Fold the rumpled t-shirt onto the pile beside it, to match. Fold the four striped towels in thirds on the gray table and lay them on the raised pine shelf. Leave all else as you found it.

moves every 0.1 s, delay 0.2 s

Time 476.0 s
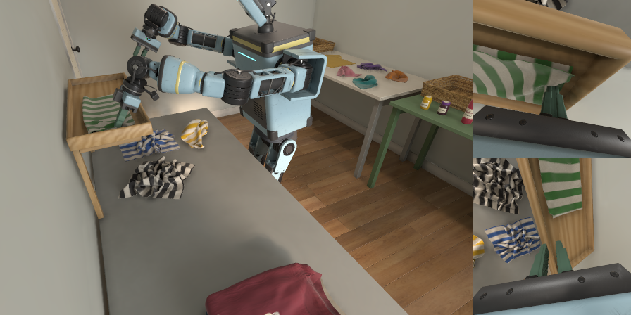C534 R390592559449582474427443463016e424580642 L402619460453585476546500411000e503588469

L512500506501500498500
L508495504
L505490504
L502478503
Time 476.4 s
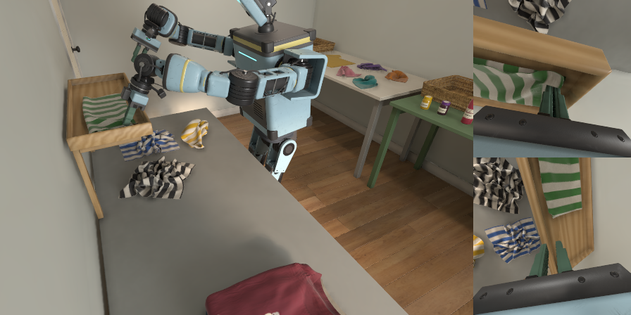C534 R390592559449582474427443463016e424580642 L407619463455586477546500411002e506587466

L501469502
L500472502
L500485502
hold
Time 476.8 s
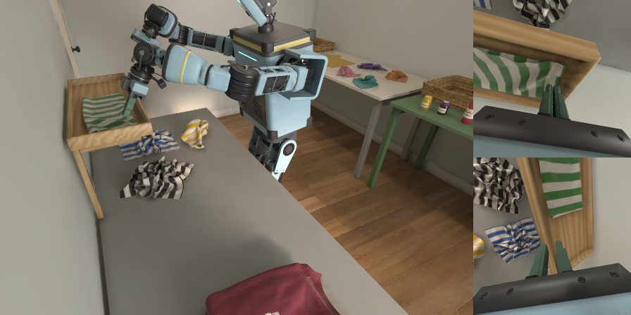C534 R390592559449582474427443463016e424580642 L408608464455586477546500411002e506581467

hold
hold
hold
hold
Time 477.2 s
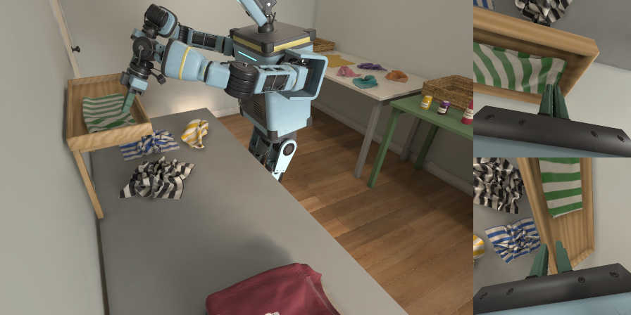C534 R390592559449582474427443463016e424580642 L408607464455586477546500411002e506581468

hold
L500500499
hold
L500499500
hold
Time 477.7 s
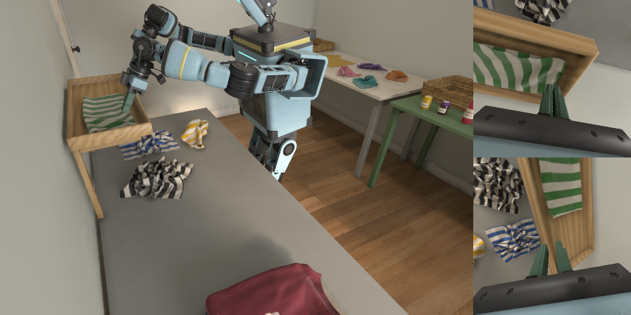C534 R390592559449582474427443463016e424580642 L408607464455586477546500411002e506581468

L500499501501499500506
L499497502504494501500
L499495503506487503504
L499493503508484504500
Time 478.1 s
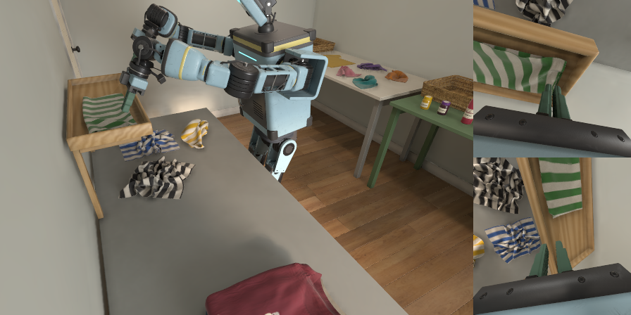C534 R390592559449582474427443463016e424580642 L408606464455587478549503413006e505581468

L499492503509484504503
L499492503509483504500
L500493503508483504503
L499493503508484504500
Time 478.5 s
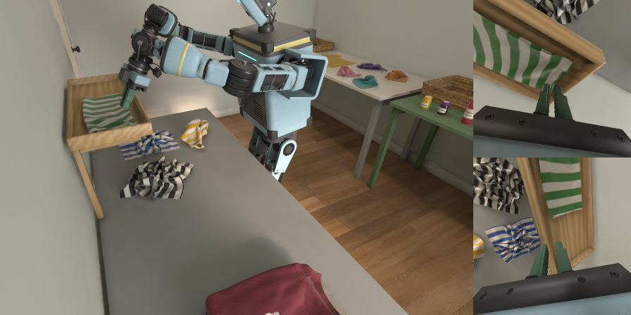C534 R390592559449582474427443463016e424580642 L407603466455587478568516428010e504580469

L499493504508484504500
L499493504509483504500e499494503
L499493503509483504505
L500493503508484504500
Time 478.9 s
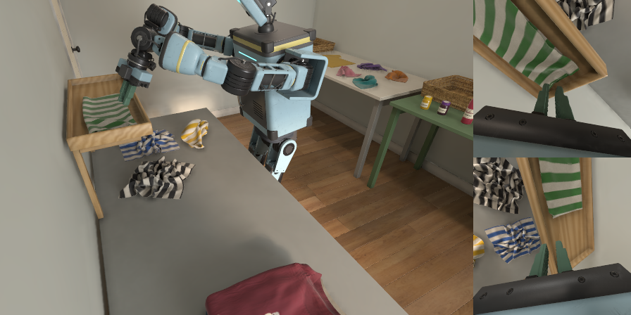C534 R390592559449582474427443463016e424580642 L407600467455587477582529450013e503578471

L500492503508484504500
L499492503509484504500
L499493503509484504505
L499494504508484504500
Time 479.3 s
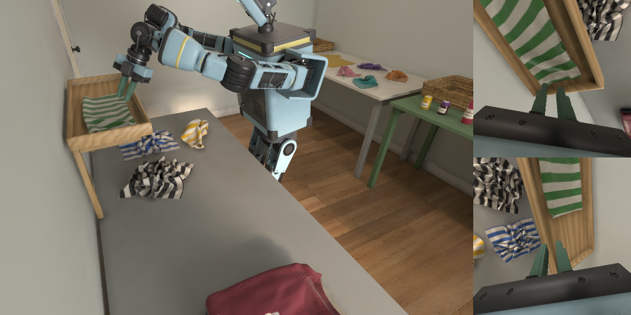C534 R390592559449582474427443463016e424580642 L407597469455587478589539475018e502577472

L499493504508484504500
L499492503508483504500
L499492503509483504504
L499493503509484504500
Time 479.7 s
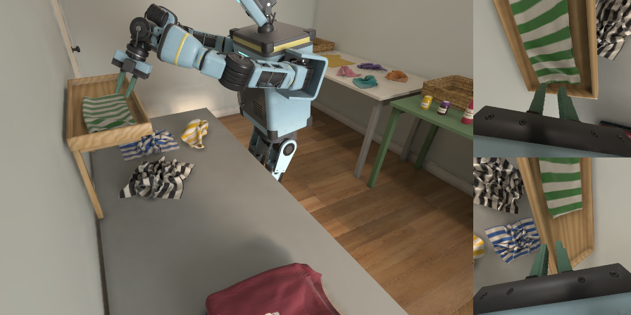C534 R390592559449582474427443463016e424580642 L406594470455587477589546503023e501576474

L500493503508484504503
L500493503508484504500
L499493504508485504500
L499496502505490502500
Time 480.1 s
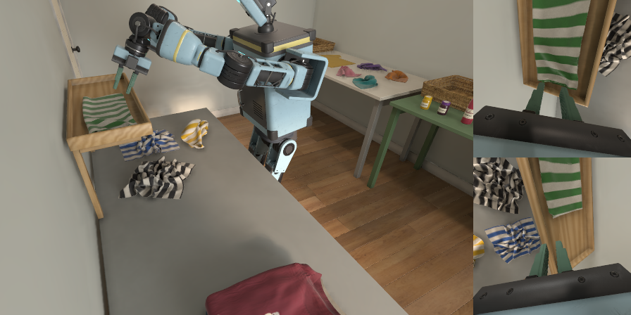C534 R390592559449582474427443463016e424580642 L406591471455587477581550530030e500575475

hold
L500500500
hold
R501500501500500500506 L503500502500500500503
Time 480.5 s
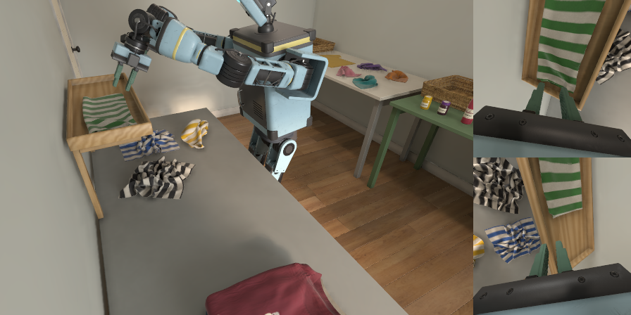C534 R390592559449582474427443463016e424580642 L406590472456587477577550539030e500574476

R505503504 L517502511e512501485
R509507507500500499506 L533504521e521504475
R511510509 L540506526501501499500e522506474
R511512509500499499506 L540509527501501498504
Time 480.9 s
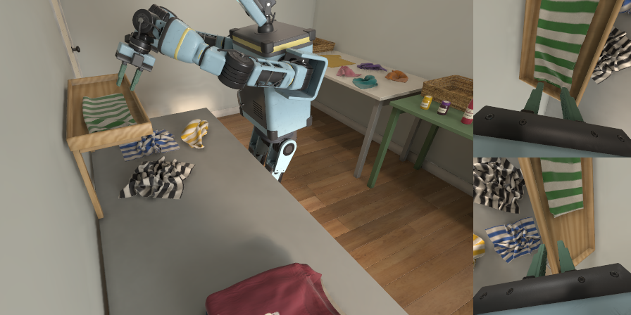C534 R392594561449582474426443463027e424581644 L413590477455587477577550539033e504575471

R510516508 L536514527501500498500
R509515507500500499505 L532513526
R507517507 L527516524501500499500
R506519506501500498500 L523517521501500498500
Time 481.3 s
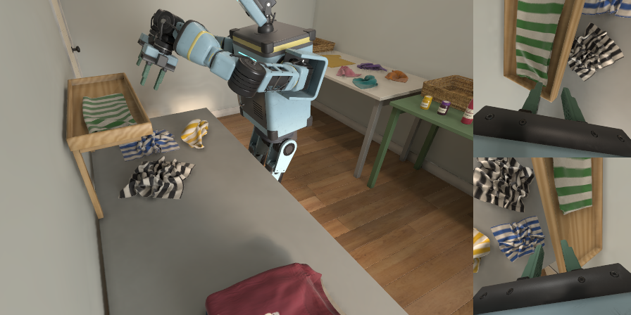C534 R396600564450583474426444463038e424585649 L428595489456587478578549539037e511579463

R505522505503497498500 L518520520503496497500
R504524505505493499500 L514524519506491496503
R504528504506491499500 L511529519507489496500
R504531504505491499500 L510533519507488496500e494513503
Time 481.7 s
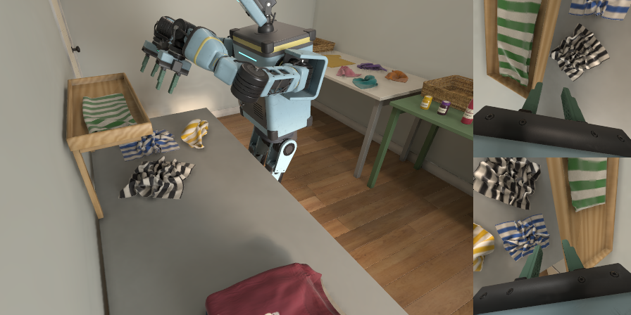C534 R399609566453585475427447457038e424589652 L436604497460590479577544546038e511583462

R504535505505492499500 L509537519506488496500e494515503
R503537505506492499500 L508540520506488496500e493519504
R503539504506491499500 L507543520507489496500e493523505
R503539503505491499500 L505544518507489496500e493524505
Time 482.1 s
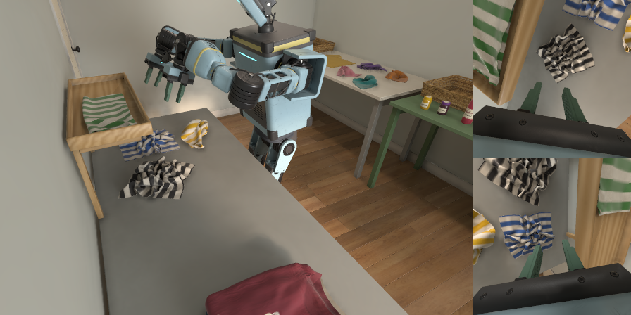C534 R400624568457587477433452444038e424595655 L440620506469593482569535563040e508590463

R503539503505491499500 L504544518507488496500
R502539503506492498500e501512502 L503545518507488496500
R501535502506492499500 L502542517506489497500
R502534501505491499500 L502542516506489497500
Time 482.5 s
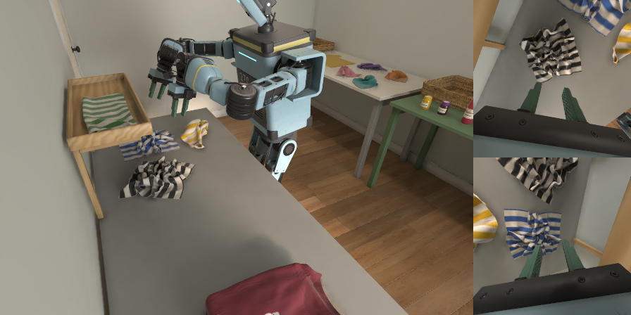C534 R401641570462590479440459432038e425602657 L441639514477596487558524578040e506601466

R502533501505491499500 L501540515506488496500
R500531500505492499500 L500538514505487496500
R499529497504492499500 L500537513504487496500
R500529496504491499500 L500537513504487495500
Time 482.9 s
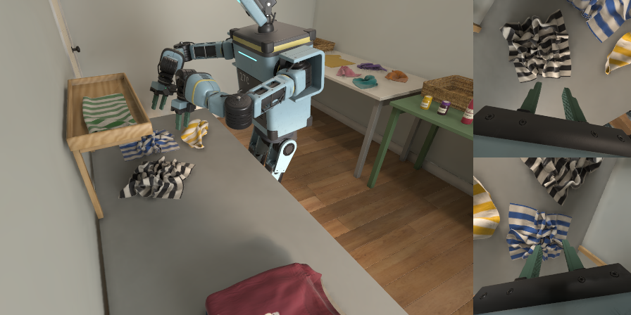C534 R401655570465592482449465421038e425607656 L442656520484598491544515588040e503611470

R499528495504491499500 L500536513503487496500
R499528494504491499500 L500537513503487496500e496518513
R498527492504491499500 L499537513504488496500e496518513
R497527491504492499500 L499536512504488496500
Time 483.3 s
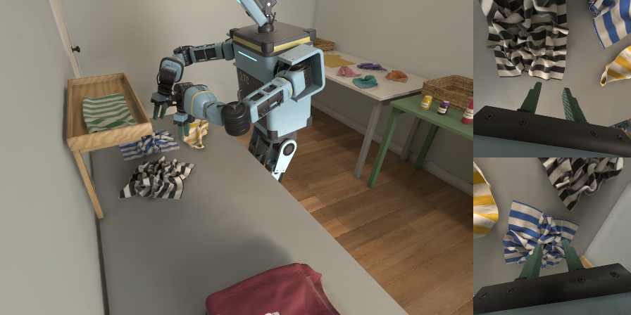C534 R401667568469594483459471413038e425611653 L442672526492599494527508596040e501620476

R497527491504492499500 L499537512504487496500
R497523491504492499500 L498534511503487496500
R498515494503494500500 L498522507502492497500
L499508502
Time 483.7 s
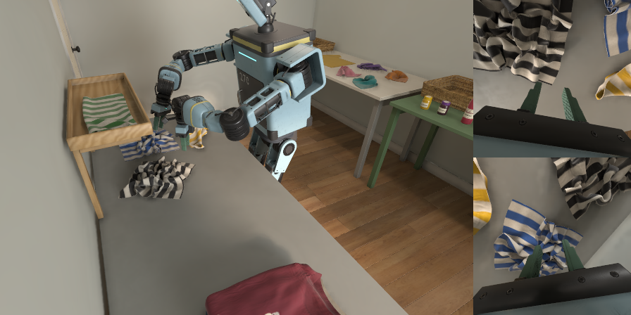C534 R399678564473595486470477407038e425616647 L441688531499600499508501600040e500629482

R500500500
hold
L501501500500500500497
L505508498500504500500
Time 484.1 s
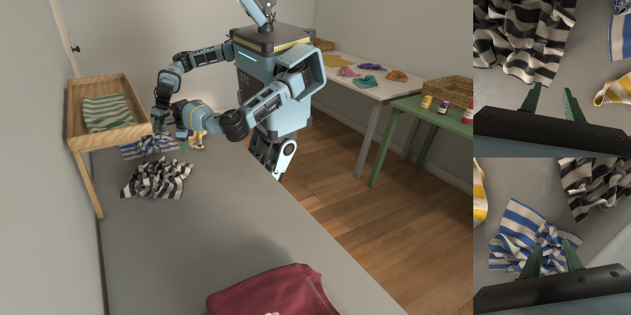C534 R399680563473595486472478406038e425616646 L441690531500600499506501600040e500630483

L510517496500508500500
L511521496500510501500
L510521496500510501497
L507520497499510500500
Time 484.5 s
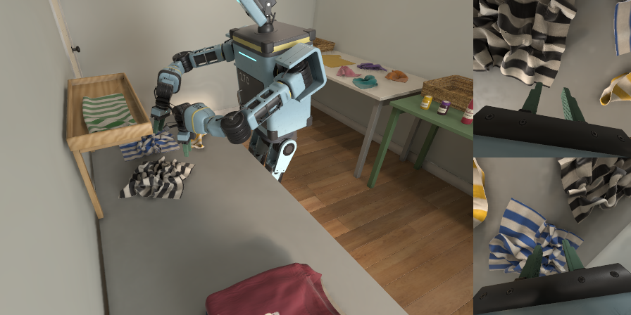C534 R399680563473595486472478406038e425616646 L444696530500600499515501599037e503633482

L505519499499509500500
R500500500 L503518500500506500500
L501517499
L500517500
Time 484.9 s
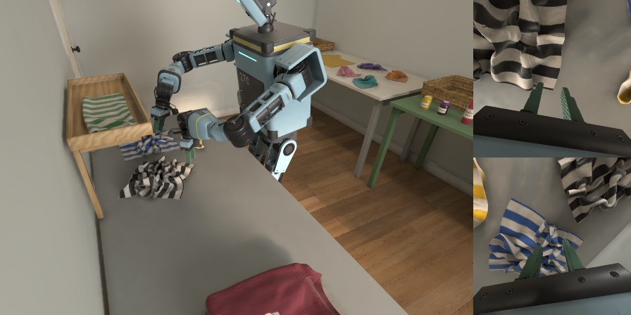C534 R399680564473595486472478406038e425616646 L446704529499600499528501596034e505636482

L500515501e499503504
L500509500
hold
hold
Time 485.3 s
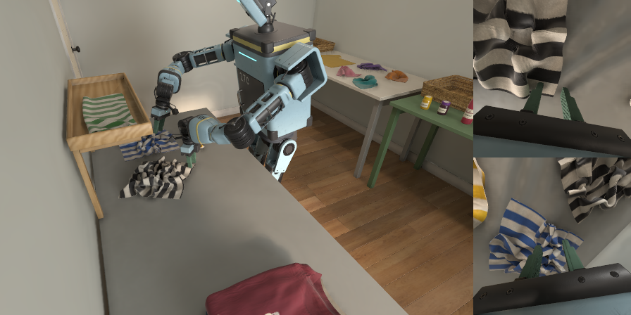C534 R399680563473595486472478406038e425616646 L446709529499600499528501596034e505637483

L500502499500500500495
L500502499500500500490
L500502499
L500502499500500500493
